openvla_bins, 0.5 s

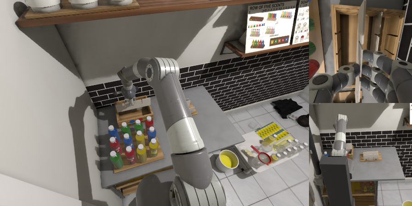R -178 -10 1081, -3 56 83, -29 -80 53, 0, tips 0 -11 175, 30 9 177, 0 9 177, -30 9 177. Base. Camera 1028, 0 -65 -76

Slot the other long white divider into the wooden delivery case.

124 138 139 128 128 128 0 128 128 128 128 128 128 128 128 128 128 128 128 128 128 128
